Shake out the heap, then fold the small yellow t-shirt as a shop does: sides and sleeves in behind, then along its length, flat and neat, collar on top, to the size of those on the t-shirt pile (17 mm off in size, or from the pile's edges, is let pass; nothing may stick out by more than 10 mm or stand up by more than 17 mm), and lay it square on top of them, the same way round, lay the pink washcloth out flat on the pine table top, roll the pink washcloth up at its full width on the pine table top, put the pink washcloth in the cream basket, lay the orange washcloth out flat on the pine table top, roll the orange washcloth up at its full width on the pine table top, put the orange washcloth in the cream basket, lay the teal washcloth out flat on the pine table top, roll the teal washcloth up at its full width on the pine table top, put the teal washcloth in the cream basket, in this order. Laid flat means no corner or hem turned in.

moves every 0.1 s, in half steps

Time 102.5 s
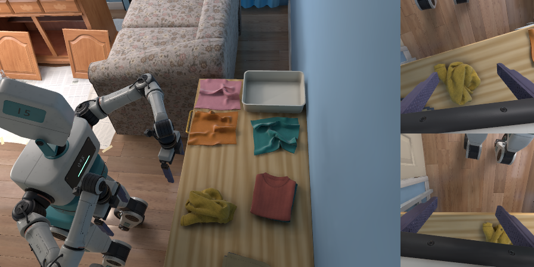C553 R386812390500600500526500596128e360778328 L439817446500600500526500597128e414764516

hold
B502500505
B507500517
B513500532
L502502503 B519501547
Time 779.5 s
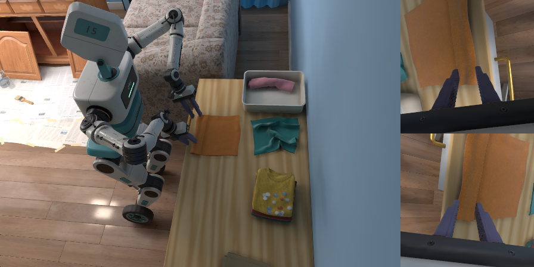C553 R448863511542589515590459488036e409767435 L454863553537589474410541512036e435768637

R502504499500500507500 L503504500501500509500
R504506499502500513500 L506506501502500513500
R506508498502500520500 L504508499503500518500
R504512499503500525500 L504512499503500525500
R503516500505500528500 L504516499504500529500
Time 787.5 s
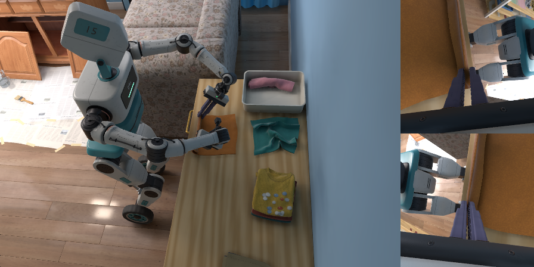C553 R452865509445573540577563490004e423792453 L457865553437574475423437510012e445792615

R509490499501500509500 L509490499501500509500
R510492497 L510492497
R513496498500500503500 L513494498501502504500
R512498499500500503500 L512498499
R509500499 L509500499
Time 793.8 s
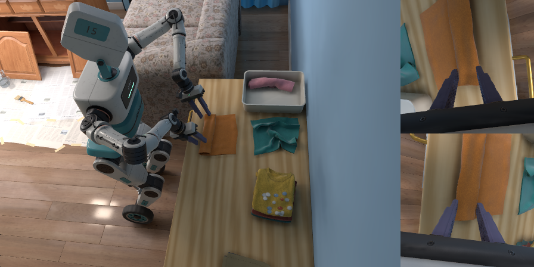C553 R460862509545588517589456488040e409767435 L465862551540588472411544512040e436768636

hold
R510502497501500504466 L512502499501500504467
R522502497500500510500 L522502497501500509500
R535502497500500514500 L534502493503500515500
R543502499501500519500 L543502494504500519500
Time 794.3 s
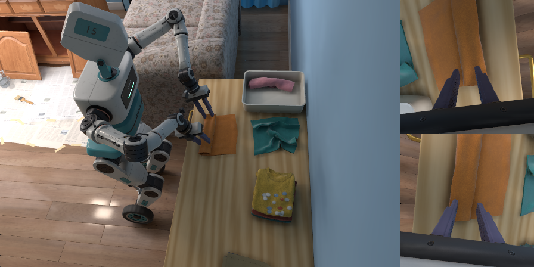C553 R465862509537591517593464488032e410766437 L471862550532591474408536513023e436767634

R546502496502502523500 L546502492502500523500
R545502497502502523500 L544504493503500525500
R539502497503500525500 L539502492503500525500
R532504497503500525500 L531502492503500525500
R526504499503500525500 L524502495503500525500
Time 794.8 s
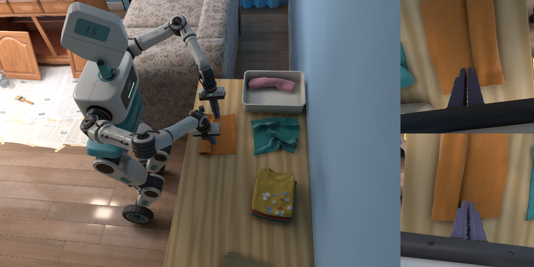C553 R476863508517597519598485486003e416771443 L481863548512597477402515513004e441772626

R519502499503500525500 L518502497503500525500
R509502499502500523500 L510504497505500524500
R503506500502500520500 L502506499505500521500
R498520501501500512500e512514521 L497520500502500513500e508514477
R498534501 L500532500
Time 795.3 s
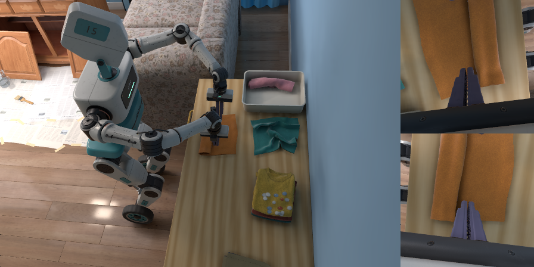C553 R478866508498598521599505487003e422777451 L483866548491598480401494514004e444778618

R500538500 L500538500
R499536498 L498536501
R499526498 L498528501
R498518501500500500500 L498518501
L500508500
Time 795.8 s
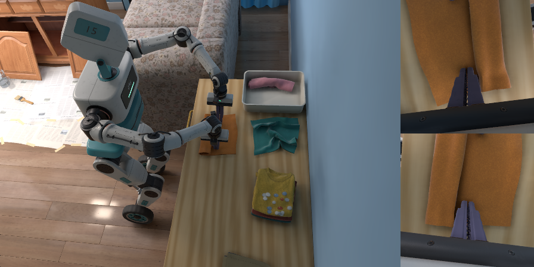C553 R477874508498598521599505487003e423781451 L483873548492598480401494514003e445782617

R500502500
hold
hold
R497502500500500500515 L496502501500500500515
R493502500 L491504501
R491502501 L488504501
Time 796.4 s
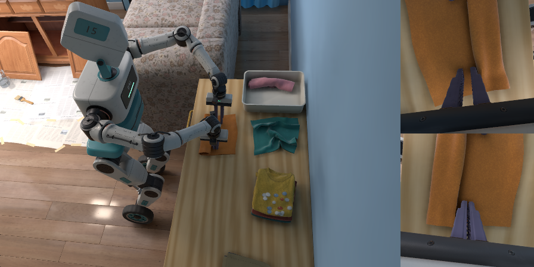C553 R476874508498598521599505487006e422781451 L482873548492598480401495513018e444782617

R491502501 L491504501
hold
hold
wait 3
R496502501501500502516 L492504503501500502515
R491502501 L488504504
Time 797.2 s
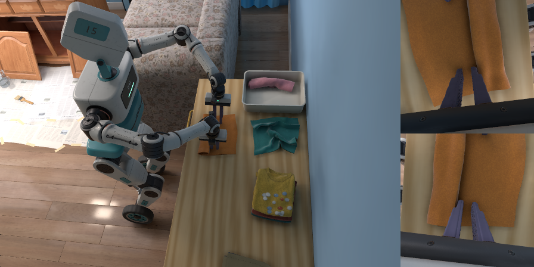C553 R475874508498598522599505487018e422781450 L480873548492598480401495513018e444781618

R490502503 L488504504
R490502503 L488504504
hold
R497502500
hold
hold
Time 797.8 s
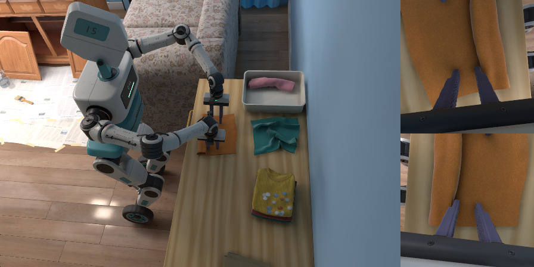C553 R473873509498598522599505487034e421780449 L479873548492598480401495514033e444781619

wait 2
R496502501498500501515 L497504502503498500516
R494502502 L492506503
R491502501 L490506503
R493502500 L490504503
R497502500
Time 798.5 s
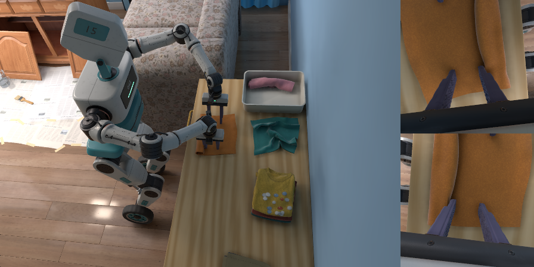C553 R472873509498598521599505487049e421780449 L477873548493598481401495513049e444780620

hold
hold
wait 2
R503496500501500502490 L501498502500500503490
R506486501501500502490 L504490502500502503490
R506474501501500502490 L506478501501502502490
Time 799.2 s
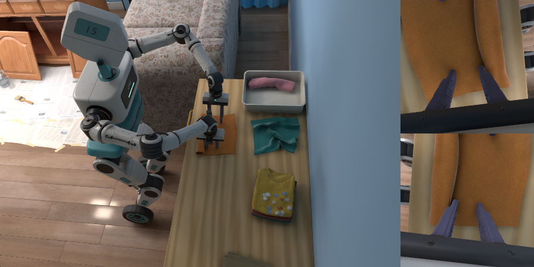C553 R472872509497598521599506487039e421779449 L478872549491598481401494513043e444780620

R501464502 L502466499500500500500
R498462501 L497462500
R494466502500500497500 L494466502499500498500
R493478500498500487500 L494478502498500487500
R490490500497500475505e478462476 L490492503497500475500
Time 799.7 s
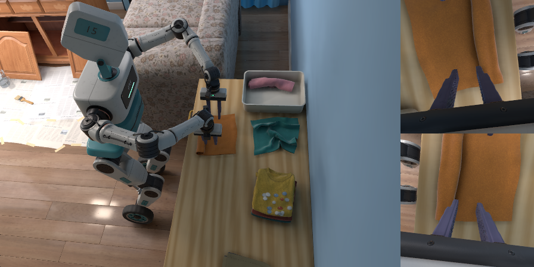C553 R471864509504598520599499487039e419774446 L477864549499598479401501513039e442774623

R484496502497500468500 L483496504496500471505e480460534
R477496502497500468500 L477496506495500469500
R467496502498500470500 L470496507495500469500
R461496501496500471497e475478476 L461496508496502471500e482480530
R458498503497498472500e480500472 L459498507496502473500e487502534
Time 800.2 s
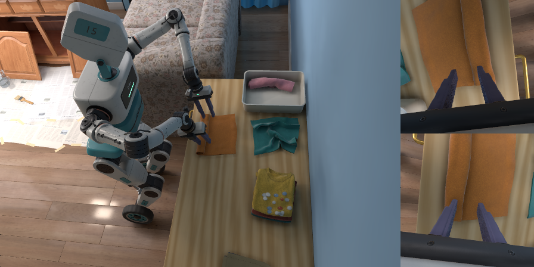C553 R463862509533593517594469488044e411764439 L468863551526593475406530514044e437765632

R461498503498500477500 L460498506495500476497
R467498502499500481507 L467498506496500481500
R476498500500500486500 L476498505497500485500
R487500502 L487500502498500494507
R497500502 L497500500
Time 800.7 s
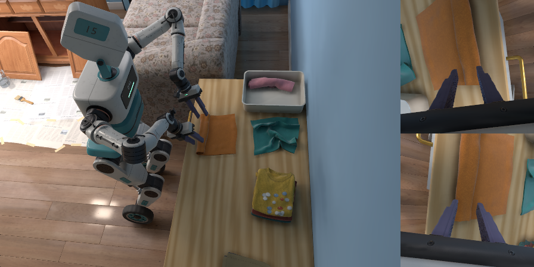C553 R456862510545588517589457488041e409766435 L461862552538588472411543512041e435768637

hold
hold
hold
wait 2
R497506500498500497500 L496504501500500497500
R493512500498500494500 L488508501500498493500
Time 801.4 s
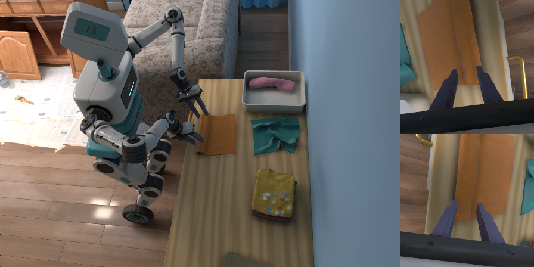C553 R456862510545588517589456488041e409766435 L461863552539588472411544513041e435768637

R492518499499500491500 L484516502500498490500
R494520499499500488500 L487520499499500488500
R497524500499500491500 L494524499497500492500
R498526501 L500524500498500497500
R503524500e504530495 L503522500
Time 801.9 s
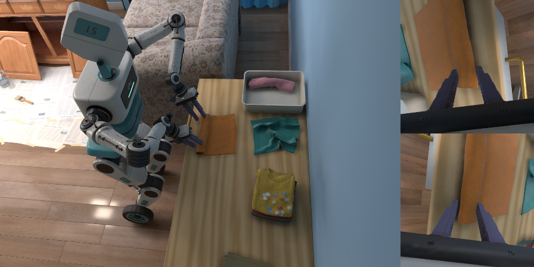C553 R455868510551584516586450489041e411773435 L459868552546584471414550511041e437775637

R504518499e501530494 L504518499
Re499516496
L500502500
hold
hold
R500502500500500500488 L500502500500500500488
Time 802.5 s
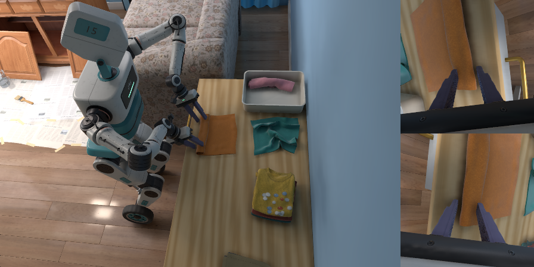C553 R455870510551584516586450489041e411777434 L460870552546584471414550511041e438776636

hold
R500502500
R502504499 L502504499
hold
hold
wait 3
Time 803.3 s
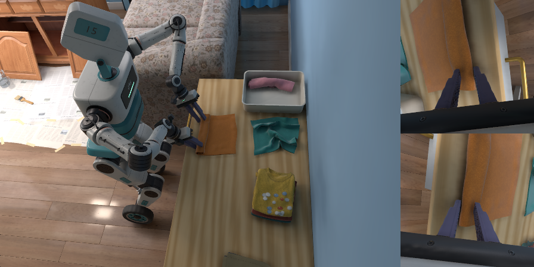C553 R456871510551584516586450489029e411778434 L460871552546584471414550511029e438777636

R498500501502500499488 L501500502500500500490
R498502501 L501502502501500502490
R500504500501500502500 L498504501501500502490
R501504502
L500504500500500500490
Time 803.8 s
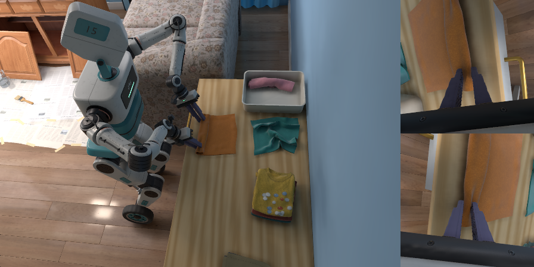C553 R455872510551584516586450488017e411778434 L460872552545585472414549512019e438777636

L500502500500500500497
L500500500
hold
hold
hold
R500500500500500500495 L500502500499500498495
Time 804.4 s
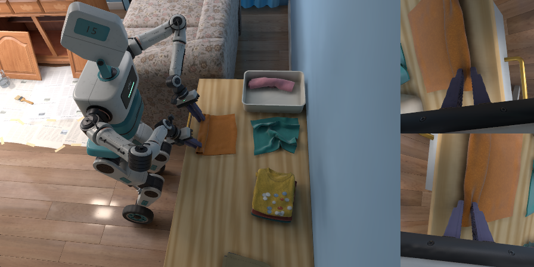C553 R455872510551584516586450488017e411778434 L460872552545585472414550512012e438777636

R499502498
R499502498499500498495 L500502500500500500496
R500502500499500498496 L502502499
L500504500500500500497
R502500499500502500496
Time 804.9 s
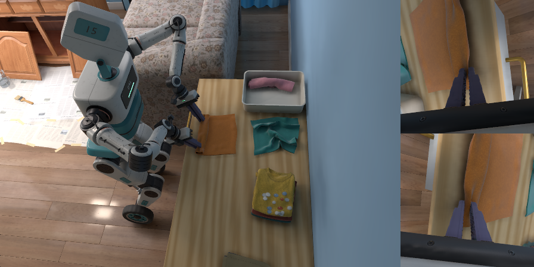C553 R455872510552584516586450488011e411779434 L460871552546584471415551511008e438778636

R502500499500500500504
R500500500500500500504
hold
hold
R500502500500500500504
hold
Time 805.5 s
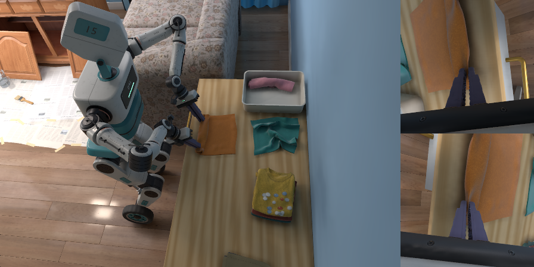C553 R455872510552584516585449488005e411779434 L460871552546584471415551511008e438778636

R502500499500500500504
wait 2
R500500500
R497498500501500504500 L496506501502500506500
R494496502501500512500 L490504503502500513500
R491492501501500519500 L485500503502500520500
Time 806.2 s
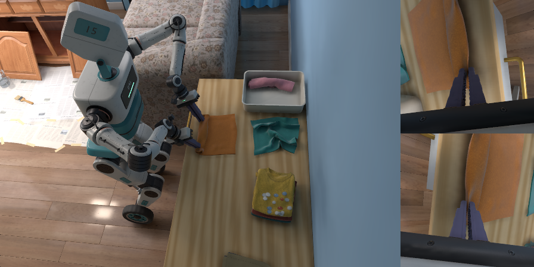C553 R455872510549586516587453488005e411777434 L459871552543586471413548512007e438776636

R485490503503500525500 L483496504504500527500
R487490502504500529500 L485494503505500531497e494472499
R490490500504500534500e498464511 L491492501504500534500e497488502
R497490500506500535500 L496492501504500537504e500500503
R503492500506500535500 L500492500502500538500e504506495
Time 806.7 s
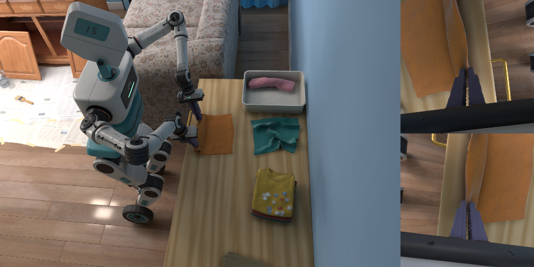C553 R452869510523595520597479487005e411769436 L456869553517595475403521513005e437772636

R504494499508500536500 L503494500501500536500e506510491
R504496499508500536500 L504496499501500536504
R504496499508500536500 L504496499501500536500
R503496500508500536500 L504496499501500536500
R506496501507500534500 L504496499501500536500
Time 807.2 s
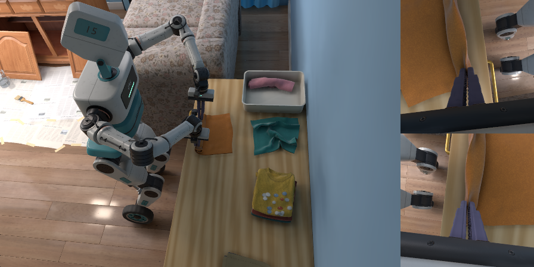C553 R454867510494596526599510486005e414776439 L458868552487596476401490513005e439777632

R506498501507500534500 L504496499501500536500
R504498499507500534500 L506498498501500536500
R506498498507500534500 L506498498503500535500
R509498499507502534500 L509498499503498535500
R513498501506502533500 L513498501503498532500
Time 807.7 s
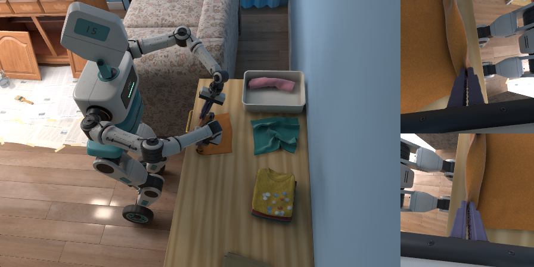C553 R455866510463587534590543488005e422786449 L459867552455587478411457513005e444787621

R519500499502500520500 L516500498502500520500
R523502498 L523502498
R528502497497500495500 L526502499501500494500
R530502498493498487500 L529504499502502486500
R530504498493498483500 L530504498502502482500
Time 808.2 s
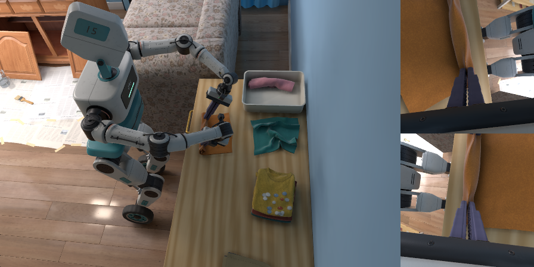C553 R462867510456583534586550488005e426790458 L466867552448583479414450512004e445790612

R532506497493498480500 L530506498502502479500
R531510495494498475500 L529508499501500474500
R528510497492500469500e489464471 L526510499500500468500e493468532
R520510498491500467500 L522510499498502467500e493466535
R516508498492500469500 L516510498500502468500
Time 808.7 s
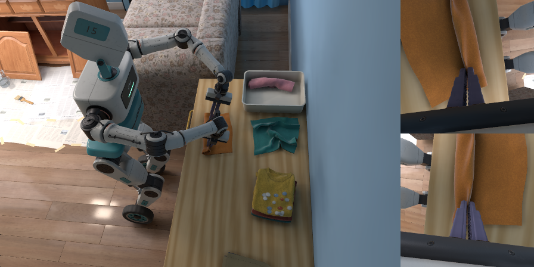C553 R469869509478594526595527487005e424783454 L473869551471594480405473513004e444784617

R513508498496500473500 L512508499499500474500
R509506499498500480500 L507504500498500480500
R504504499498500487500 L506502501498500487500
L503502500
hold
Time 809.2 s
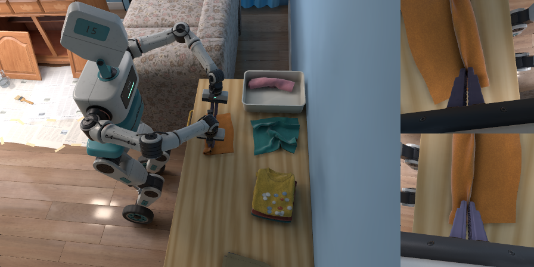C553 R471870509493597524599510486005e421779449 L475871551486597479402489514004e443780623

hold
hold
R504500499499498498517
R509498499499498496500
R512498499500500493500
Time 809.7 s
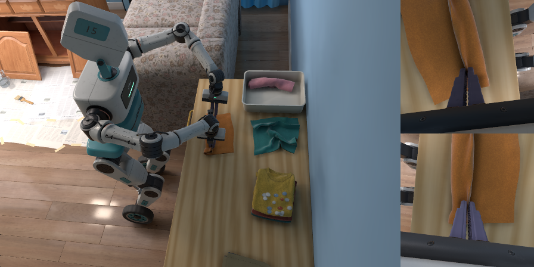C553 R473870509495597524599509487009e421779449 L475871551486597479402489514004e443780623

R512498499499500491500
hold
hold
hold
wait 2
R500488500500500493500
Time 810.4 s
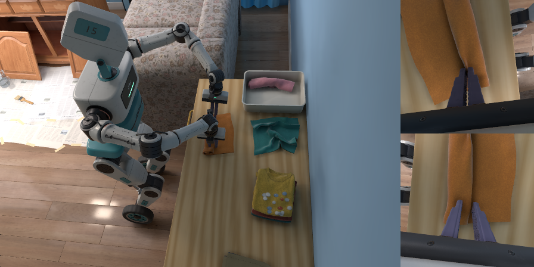C553 R474870509498597523599505487022e421778449 L475871551486597479402489514004e443780623

R502476499498500484500
R500470500497500482500
R500474500498500484500
R500484500500500490500
hold
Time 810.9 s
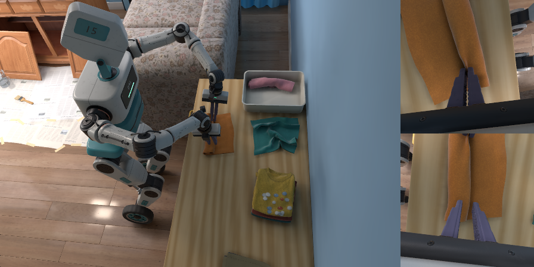C553 R474863509511597522599492487022e417771444 L475871551486597479402489514004e443780623

hold
hold
R496498501498500494520
R487498502497502485500
R480496502497502478500
R475496503495500472500
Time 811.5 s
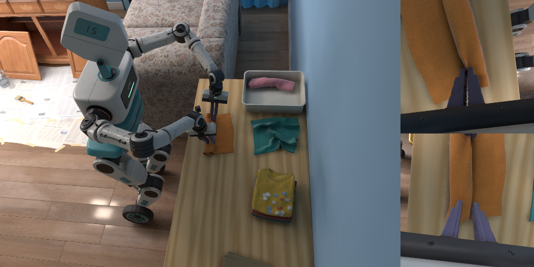C553 R471863509521596519597481487022e415767442 L475871551486597479402488514004e443780623

R473496504494500467500e481478484
R471498504496500466500e484508474
R475508503497500468500e491532474
R481520504497500472500e501540484
R491526504498500484500
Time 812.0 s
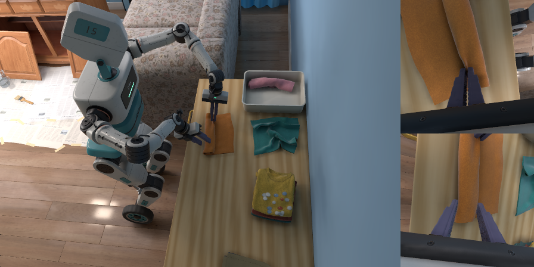C553 R464864510548586515587453488042e412770437 L475871551486597479402489514004e443780623

R497528502500500493500
R503528500
R504522499
hold
R502502499
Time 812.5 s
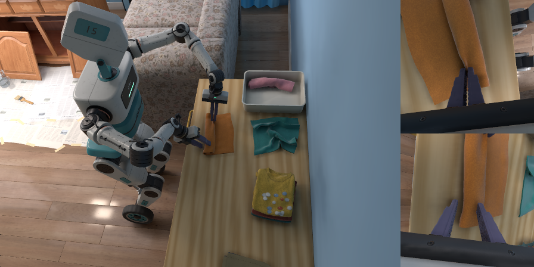C553 R464870510551585515586450488042e413775437 L475871551486597479402488514004e443780623

hold
hold
L504498499499500496517
L510496500500500493500
L514496500500500490500
L512496499500498493500
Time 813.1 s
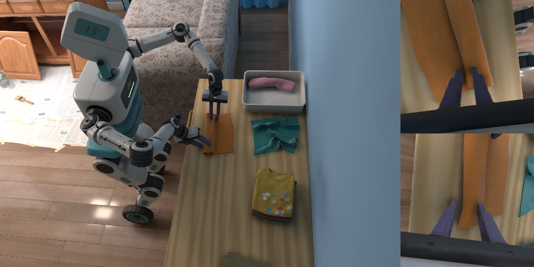C553 R465870510551585515586450488042e413775437 L476870551490597479401493514021e443779623

L506496498499498496500
hold
hold
hold
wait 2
L501488502500500493500
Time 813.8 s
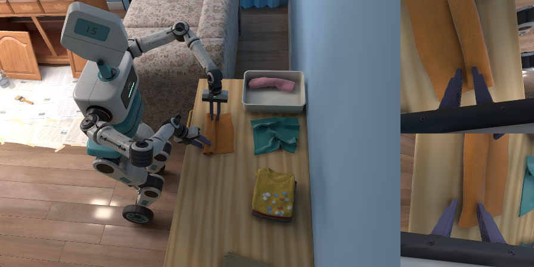C553 R465870510551585515586450488042e413775437 L477869551493597479401496513021e443779624

L501478502498500484500
L501472502499502481500
L500474500498502484500
L500484500499500491500
L500494500
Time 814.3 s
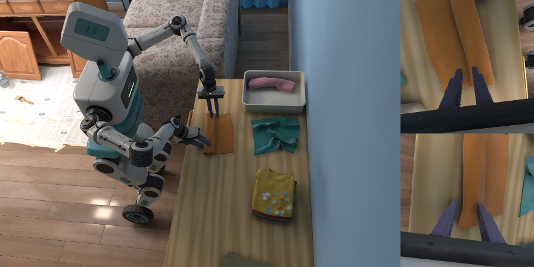C553 R465870510551585515586450488042e413775437 L477864551505597477401509513021e440772628

L500500500500500500500
hold
L500500500499500498521
L494498502499500496500
L487498502500500490500e491480511
L480496502497500482500e488474514
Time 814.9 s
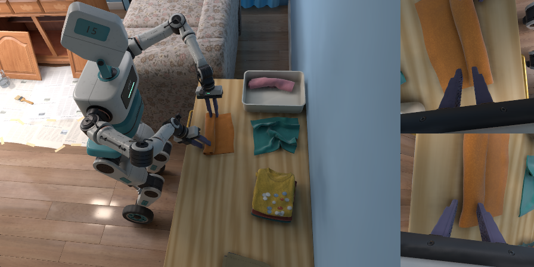C553 R465870510551585515586450488042e413775437 L476863551509597477402513513025e439771630

L475494503497500478500e483470522
L473496504496500473500e483474522
L473498504496500471500e486490525
L474498501496500473500e491512526
L478500501496500473500e496520522
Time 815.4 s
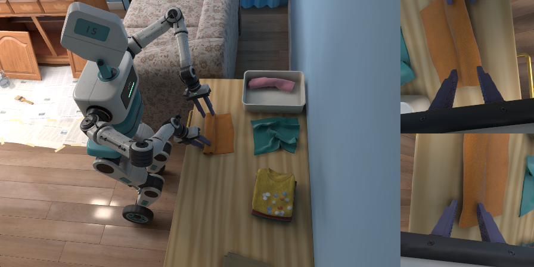C553 R465870510551585515586450488042e413775437 L470862552531591473407535513042e435767636

L482512503497500475500
L486526500497500482500
L494530499497500490500
L500528500
L503522500
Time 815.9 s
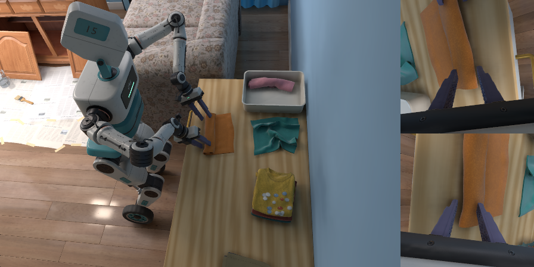C553 R465870510551585515586450488042e413775437 L466868552545584471414550511042e437775638

L504516499
L503510500
hold
L500500500
hold
R500500500500500500489 L500500500500500500488
R500502500
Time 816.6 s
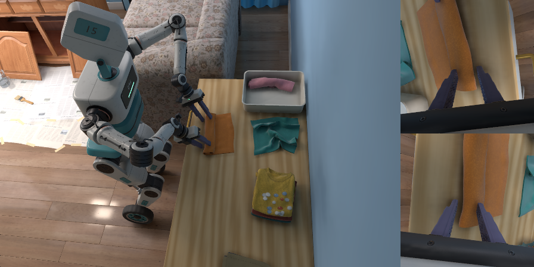C553 R465870510551585515586450488042e413775437 L466870552545584471414550512042e437777637

L500502500
R500502500
R500502500 L501504502502500499500
R500502500499498498500
L500500500
